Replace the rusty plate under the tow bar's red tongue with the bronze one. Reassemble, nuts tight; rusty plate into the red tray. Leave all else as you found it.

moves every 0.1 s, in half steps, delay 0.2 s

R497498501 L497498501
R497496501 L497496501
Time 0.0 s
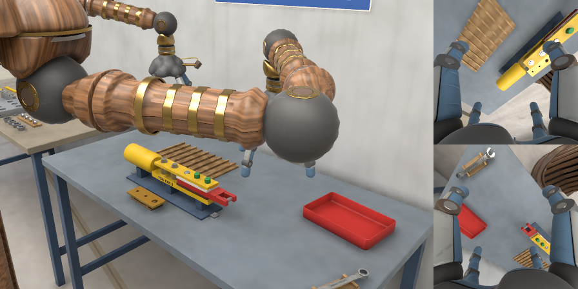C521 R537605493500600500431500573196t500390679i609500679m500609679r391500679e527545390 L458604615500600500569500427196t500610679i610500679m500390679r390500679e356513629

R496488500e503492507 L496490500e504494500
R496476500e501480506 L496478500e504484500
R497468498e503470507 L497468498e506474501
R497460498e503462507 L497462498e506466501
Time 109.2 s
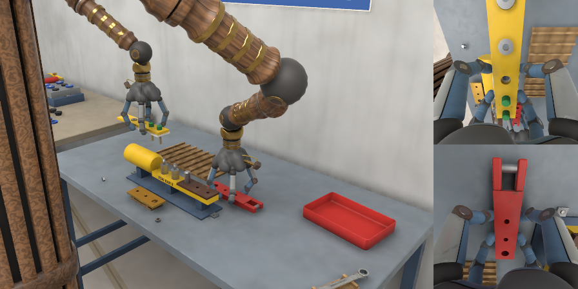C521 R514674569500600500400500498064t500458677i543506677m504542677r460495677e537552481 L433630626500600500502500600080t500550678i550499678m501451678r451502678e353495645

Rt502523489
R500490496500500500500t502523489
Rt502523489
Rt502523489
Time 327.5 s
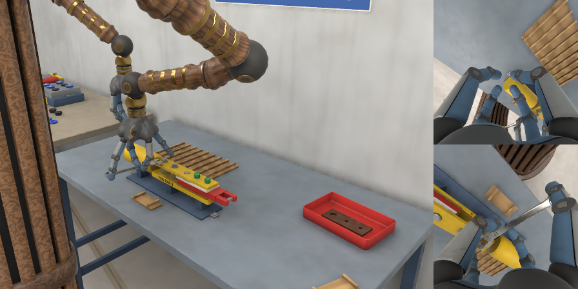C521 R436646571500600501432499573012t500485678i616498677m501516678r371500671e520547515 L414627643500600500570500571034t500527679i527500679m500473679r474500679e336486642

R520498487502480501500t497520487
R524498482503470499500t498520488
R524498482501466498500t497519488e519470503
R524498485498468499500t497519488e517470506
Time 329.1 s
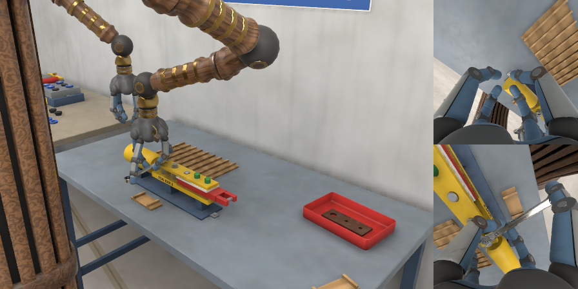C521 R445646571499600501409498541012t500485678i616496677m501517678r371500671e526538515 L414627643500600500570500571034t500527679i527500679m500473679r474500679e336486642

R499498497500504500500t497519488
R494500501500514500500t497519488
R487500506500526500500t497519488
R483500508501534498500t497519488
R480498513500538500500t498519488
R478498516501538503500t498520488m504467476e477520506
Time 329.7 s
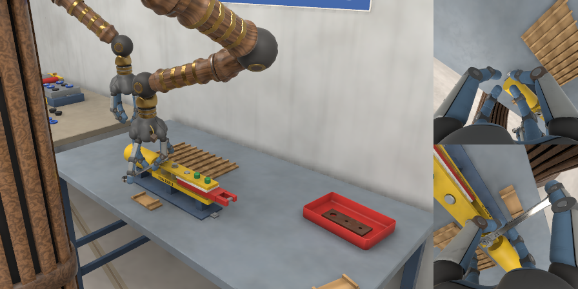C521 R444646571499600501413499550012t500485678i616493677m502516678r371500671e525540515 L414627643500600500570500571034t500527679i527500679m500473679r474500679e336486642

R478498516502534501500t497520488m503467476
R481498514502526501500t498520488
R486498510502520501500t498520487
R489498510502518501500t498521487
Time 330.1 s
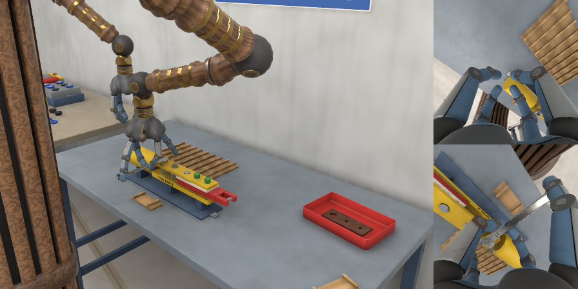C521 R441646574501600501427500569012t500484679i616486676m503515678r371500671e521544516 L414627642500600500570500571034t500527679i527500679m500473679r474500679e336486642

R489498510501516503500t498521487
R489496510501516503500t498521487
R489496510501518503500t498521487
R487498513503522502500t498521487
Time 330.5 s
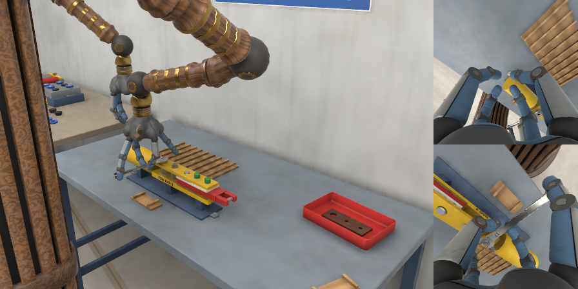C521 R440646574501600501431500573012t500484679i616486676m503515677r371500671e520545516 L414627642500600500570500571034t500527679i527500679m500473679r474500679e336487642

R487498516503524502500t498521487m502468477
R490498512502520501500t500523485m497470479
R491498511501516503500
R491496511502516504500
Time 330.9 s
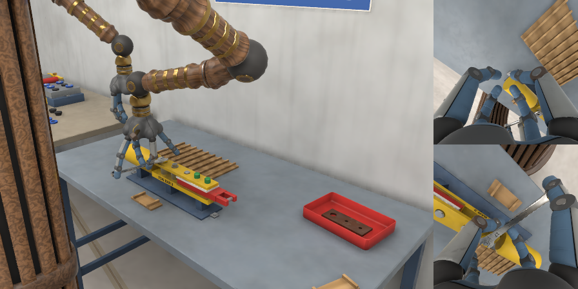C521 R439646576501600501438500578012t500484679i616486676m503515677r371500671e519546516 L414627642500600500570500571034t500527679i527500679m500473679r474500679e336486642

R492496512
R492498512502514501500
R492498512502516501500
R491498513503518502500
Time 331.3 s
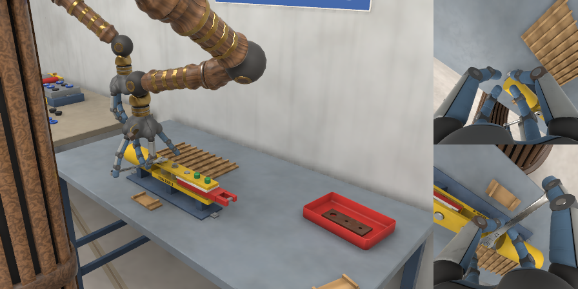C521 R439646576501600501441500581012t500484679i616486676m501515678r371500671e518547516 L414627642500600500570500571034t500527679i527500679m500473679r474500679e336487642

R490496515503522502500
R491496518502524501500
R491498518502522501500
R492498516503522502500
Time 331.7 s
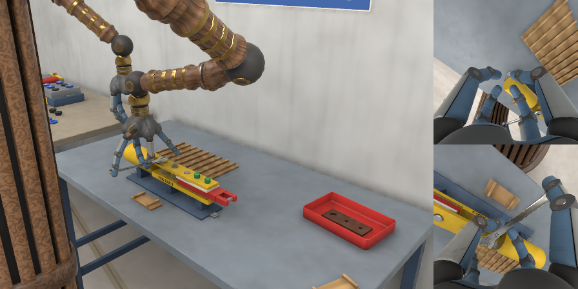C521 R438646577501600501447500585012t500484679i616486676m501515678r371500671e516549516 L414627642500600500570500571034t500527679i527500679m500473679r474500679e336487642

R494496517503524502500
R493496519502524501500e491506503
R493498519502522501500e490504505
R494496517503520502500e493506500
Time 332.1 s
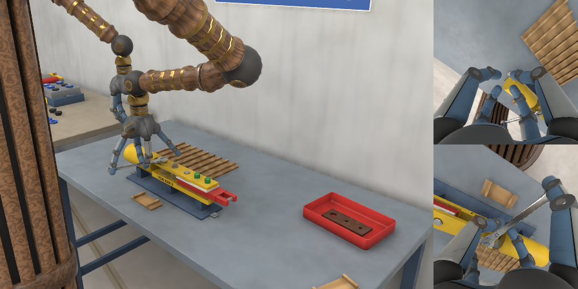C521 R437646579501600501455500590012t500484679i616485676m501515678r371500671e515550516 L414627642500600500570500571034t500527679i527500679m500473679r474500679e336487642

R498498499500500500500
hold
hold
hold
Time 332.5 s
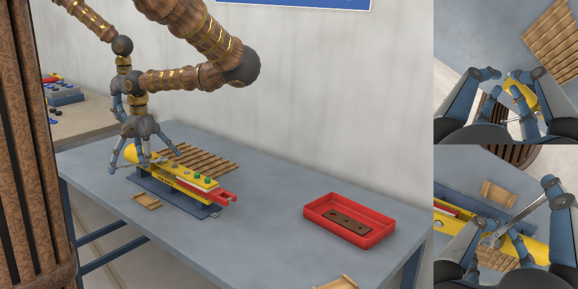C521 R437646578502600500455501589012t500484678i616486676m501515678r371500671e515549517 L414627642500600500570500571034t500527679i527500679m500473679r474500679e336487642

R499498502
hold
R496498507502516501500
R493496515502528501500
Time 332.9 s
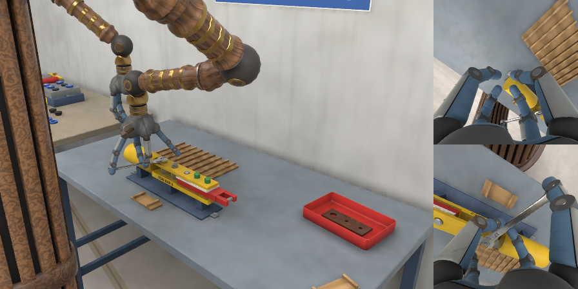C521 R437646578502600500454501589012t500485678i615487676m501516678r371500671e515549517 L414627643500600500570500571034t500527679i527500679m500473679r474500679e336486642

R493496515502526501500
R493496515502518501500
hold
R494496513
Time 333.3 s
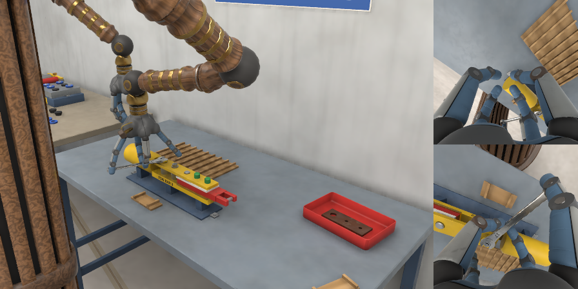C521 R437646579502600499460502592012t500484678i615480676m502515678r371500671e514551516 L414627642500600500570500571034t500527679i527500679m500473679r474500679e336486642

hold
R495496511503512502500
R497496508503506502500
R500496504502498501500
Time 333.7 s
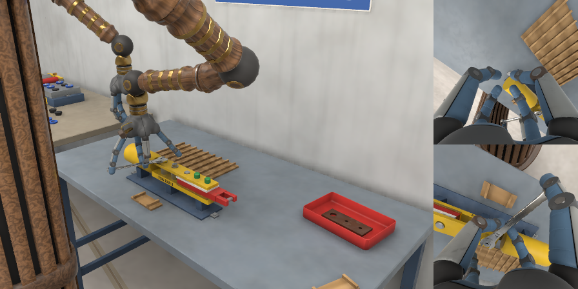C521 R437646579503600499460502592012t500484679i615480676m502515678r371500671e514551517 L414627642500600500570500571034t500527679i527500679m500473679r474500679e336487642

R502496501502490501500
R502496497502488501500
R503498495502492501500
R504498498502498501500
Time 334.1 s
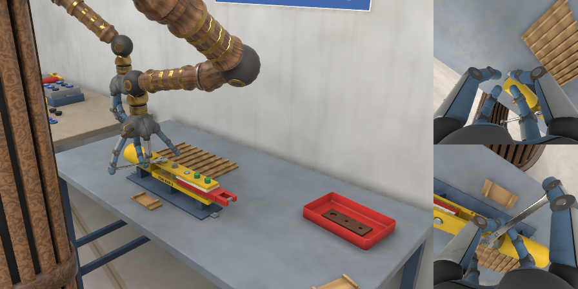C521 R437646578502600500450501586012t500484678i616491677m501515678r371500671e515549517 L414627643500600500570500571034t500527679i527500679m500473679r474500679e336487642

R504496498
R504496498500502500500
R503498499
Rt500521486m501469478
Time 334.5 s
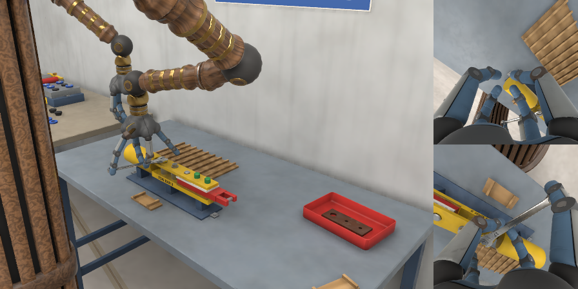C521 R437646578502600501447501584012t500485678i616495677m500516678r371500671e516549516 L414627643500600500570500571034t500527679i527500679m500473679r474500679e336486642

R504498498500500500500e501494506
R503498495500498500500e504492505
R504496493500494500500
R505498492500492500500
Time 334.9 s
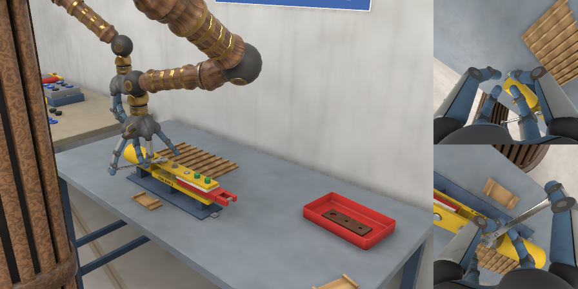C521 R438646578502600500445501584012t500485678i616496677m500516678r371500671e517548517 L414627643500600500570500571034t500527679i527500679m500473679r474500679e336486642

R502498489500494500500
R496498488t499520487m502468478
R489498484
R484498480
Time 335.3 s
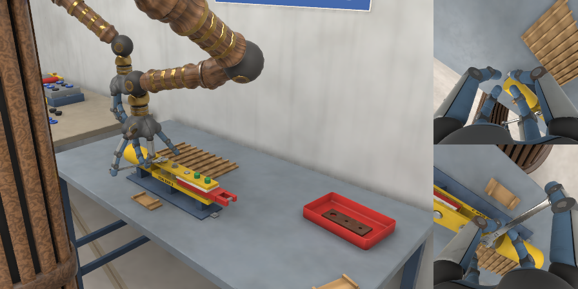C521 R438646577502600500441501581012t500485678i615497677m500517678r371500671e517547517 L414627643500600500570500571034t500527679i527500679m500473679r474500679e336486642

R482492479
R484488480t499520487m503467477
R490482482
R497478486500504500500
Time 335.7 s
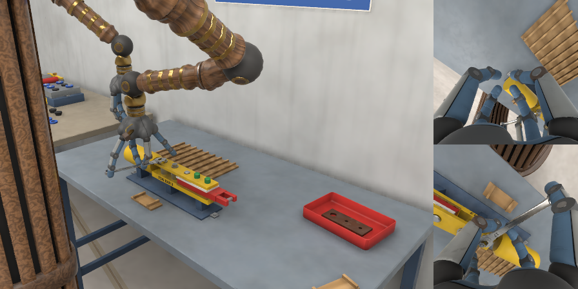C521 R435646574502600500441501581012t500485678i615497677m500517678r371500671e517548516 L414627643500600500570500571034t500527679i527500679m500473679r474500679e336486642

R514474478500514500500
R533468464500524500500e536496466
R554464449500536500500e552496445
R568464439500546500500t499520487m504467476e560502425
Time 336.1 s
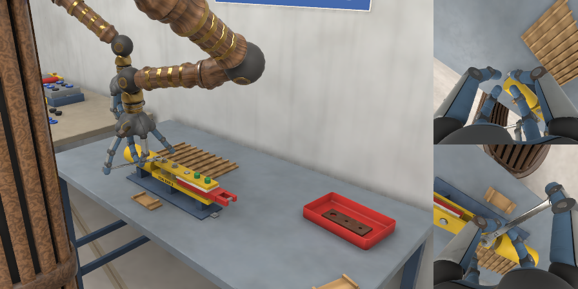C521 R435642571502600500445501584012t500485678i615498677m500517678r371500671e519548514 L414627643500600500570500571034t500527679i527500679m500473679r474500679e336486642

R573474431500550500500e558510409
R578484427500554500500t499520487e553514399
R581494426498556499500t499520488e547514390
R582500424498556499500t499520488m505467477e540512386
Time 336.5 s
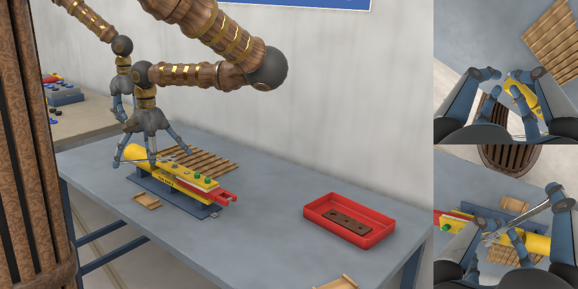C521 R451634556502600501480499598012t500485678i615498677m500517678r371500671e535550491 L414627642500600500570500571034t500527679i527500679m500473679r474500679e336486642

R582500424498556499500t499520487m505467476e534508381
R582500424498556499500t499520487e527506377
R582500424498556499500t499521487e520500377
R582502424498556499500t499520487e514496376
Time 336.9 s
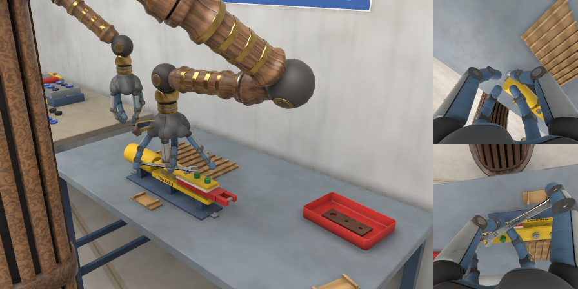C521 R470634540502600500524500597012t500485678i615498677m500516678r371500671e542552463 L414627643500600500570500571034t500527679i527500679m500473679r474500679e336486642

R583502423498556499500t498520487e506492376
R582500424498556499500t498520487e498492377
R584500425498556499500t498520487e490490382
R584500425498556499500t498520487m505467476e484486385
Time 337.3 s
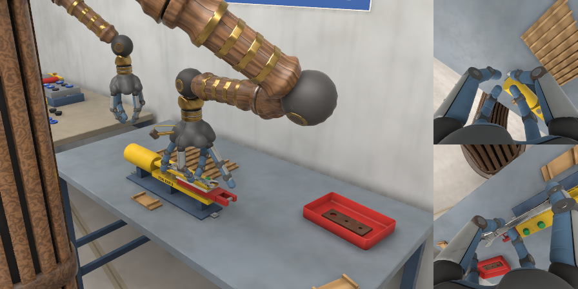C521 R486634525501600499559500581012t500485678i615498677m500516678r371500671e544551441 L414627642500600500570500571034t500527679i527500679m500473679r474500679e336486642

R584500425499556497500t498520487
R582500424499556497500t498520487
R582504424498556499500t498520487
R583508427498554499500t498520487m506467476
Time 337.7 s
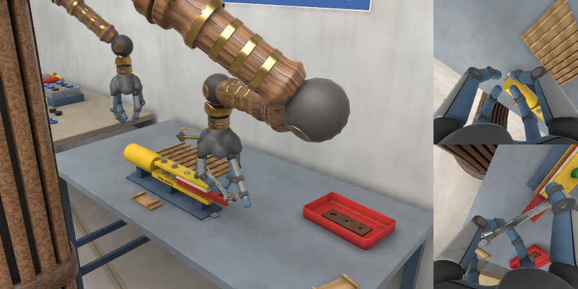C521 R507635507501600498590500543012t500485678i615498677m500516678r371500671e537548407 L414627642500600500570500571034t500527679i527500679m500473679r474500679e336487642

R580516428498554499500t498520487e459492424
R577524428500552500500t498520487
R578532431499552497500t498520487
R577534433499552497500t498520487
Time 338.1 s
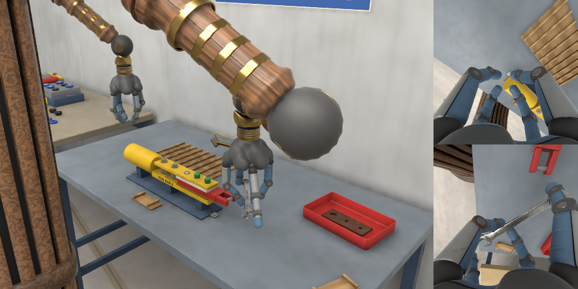C521 R525638491500600497600500501012t500485678i615498677m500516678r371500671e527546389 L414627642500600500570500571034t500527679i527500679m500473679r474500679e336487642

R575534432499552497500t498520487e454512464
R576534430498552499500t498520488e460510470
R575536432500552500500t498520488e464514479
R575536432499552497500t498520488e488494482
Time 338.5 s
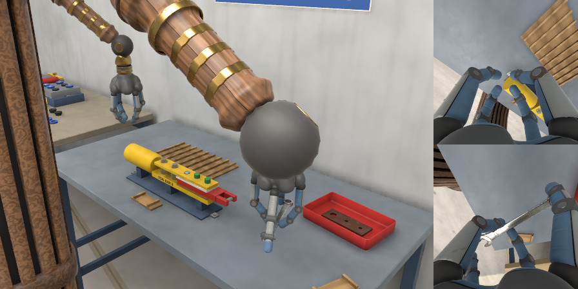C521 R540645477500600497594499466012t500485678i615498677m500516678r371500671e518548381 L414627642500600500570500571034t500527679i527500679m500473679r474500679e336487642

R575534432499552497500t498520487m506467476e500486488
R577532433499550497500t498520487e492502495
R563534443499542497500t498520487e484518502
R543534459500532500500t497520487
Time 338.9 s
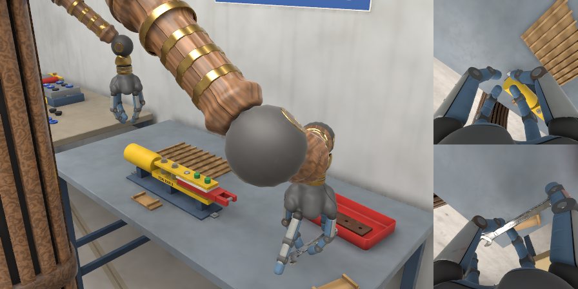C521 R559654460498600497569499428012t500484678i615498677m500516678r371500671e513548377 L414627642500600500570500571034t500527679i527500679m500473679r474500679e336487642

R523526475498518499500t498520487
R508516491499506497500t498520488
R500506500t498520488
R498500499t498520487
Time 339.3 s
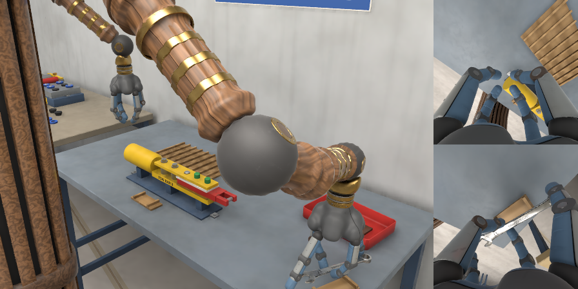C521 R568661452497600497553499415012t500485678i615498677m500516678r371500671e511552378 L414627642500600500570500571034t500527679i527500679m500473679r474500679e336487642

R498498499t498520487m507467475
Rt498520487
Rt498520487
Rt498520487m507467476
Rt498520487
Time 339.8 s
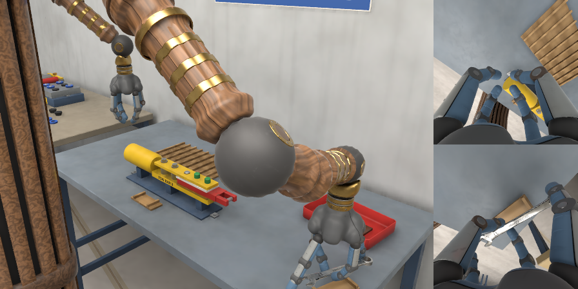C521 R568662452498600497553498415012t500484678i615498677m501516678r371500671e511552378 L414627642500600500570500571034t500527679i527500679m500473679r474500679e336487642

Rt498520487
Rt498520487
Rt498520487
Rt497520487
R497498501t497520487
Rt497520487
Rt497520488
Rt497520488
Rt497520488
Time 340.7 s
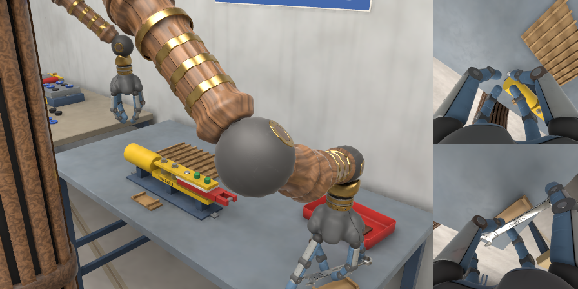C521 R568662453498600497553498415012t500484678i615498677m501516678r371500671e511552378 L414627642500600500570500571034t500527679i527500679m500473679r474500679e336487642

Rt497520487
R497504498t497520487
R497512498501498498500t497520487
R496520495503496499500t497520487
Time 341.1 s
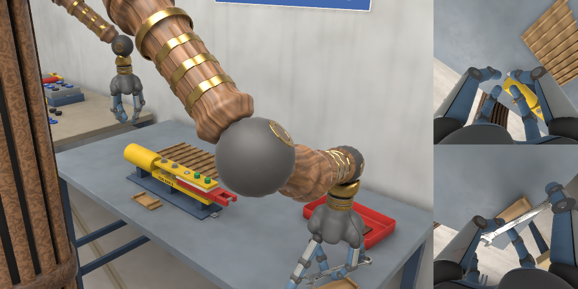C521 R568662453498600497553498415012t500484679i615498677m501516678r371500671e511552378 L414627642500600500570500571034t500527679i527500679m500473679r474500679e336487642

R496524495503496499500t497520487
R496524495503496499500t497520488
R496522495501496498500t497520488
R497518498t497520488e506502506
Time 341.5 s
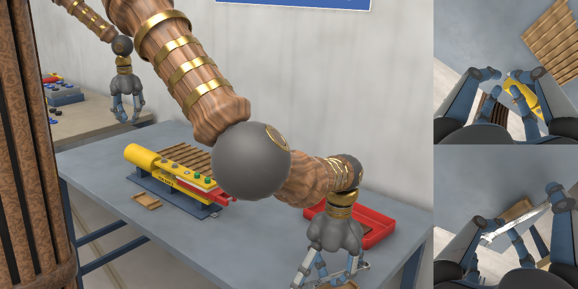C521 R568668452498600498556500417012t500484678i615498677m501516678r371500671e509554379 L414627642500600500570500571034t500527679i527500679m500473679r474500679e336487642

R498512499t497520487e507502507
R499508497500500500500t497520487
R498504499t497520487m508467475
R498500499t497520487
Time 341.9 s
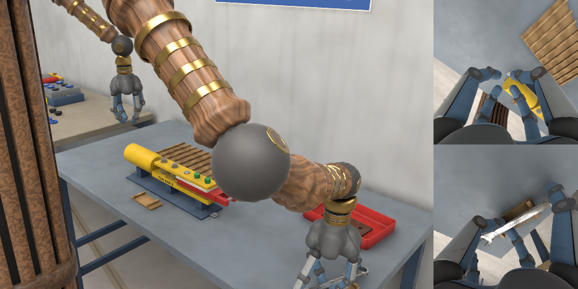C521 R567671452499600498557499418012t500484679i615498677m501516678r371500671e509555380 L414627642500600500570500571034t500527679i527500679m500473679r474500679e336487642

Rt497520488m508467476
Rt497520488
Rt497520488
Rt498514492i500501500m503477486
Rt499503498m501494497
R498496499t500499500i500501500m500501500
Rt500499500i501500500m501501500
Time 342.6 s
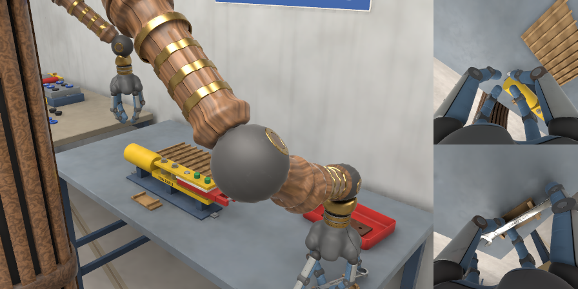C521 R567672452498600498557500418013t500484679i616498677m501516678r371500671e509555380 L414627642500600500570500571034t500527679i527500679m500473679r474500679e336487642

Rt500499499i500499500m501502499
Rt500498499i500499500m501502499
R498492499t500492499i508501496m500507499r495500497
R498482499t500487500i517502491m500512500r491500493
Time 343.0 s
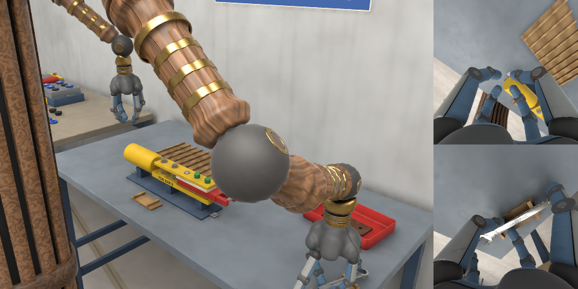C521 R567671452499600498557500418018t500482679i616498677m501519678r371500671e509555380 L414627642500600500570500571034t500527679i527500679m500473679r474500679e336487642

R498472499t500484500i523502486m499517501r488500491
R498456499t500486500i516501489m499515501
R498440499t500491500i513501490r493500494e518464483
R498426499i508500493r495500496e540434476
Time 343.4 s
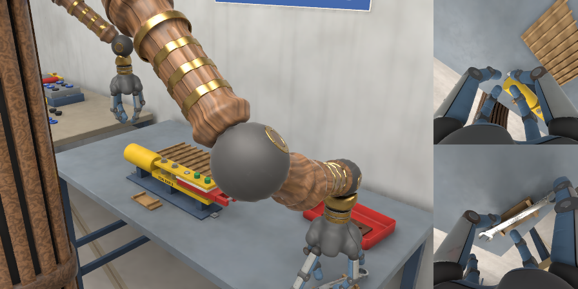C521 R567668451499600498556499417041t500469678i631499669m501529678r366500667e509554378 L414627642500600500570500571034t500527679i527500679m500473679r474500679e336487642

R498416499i506500495r495500496e535434475
R500412500r495500496e519450479
R498410499r495500496e510458480
R497412498i501500499m500501500e509462482
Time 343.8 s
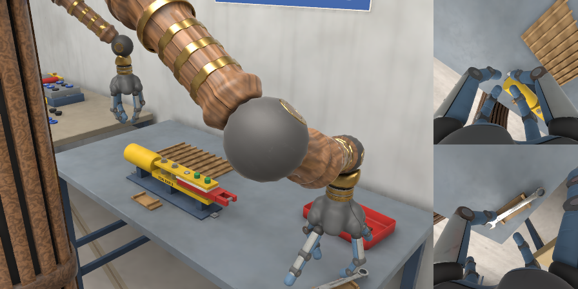C521 R567652452499600498557499418059t500460678i644500659m500539678r359500662e514543372 L414627642500600500570500571034t500527679i527500679m500473679r474500679e336487642

R498422499e511464486
R498444499r497500498
R500466500
R500486500
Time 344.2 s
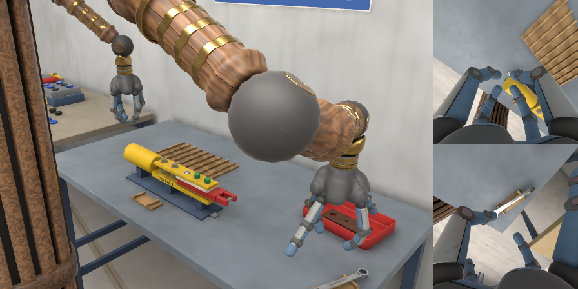C521 R567632451499600498557499418060t500460678i646500658m500540678r356500660e515532367 L414627642500600500570500571034t500527679i527500679m500473679r474500679e336487642

R498496499
hold
hold
hold
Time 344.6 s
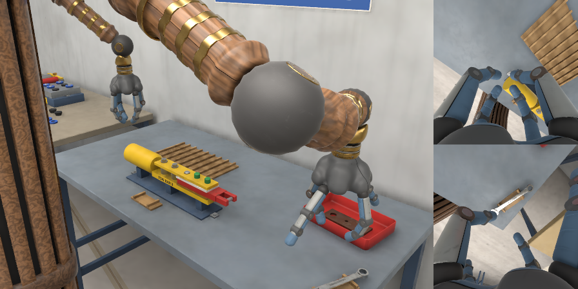C521 R567629452499600498557500418060t500460678i646500657m500540678r354500657e515532367 L414627642500600500570500571034t500527679i527500679m500473679r474500679e336487642

hold
hold
hold
hold
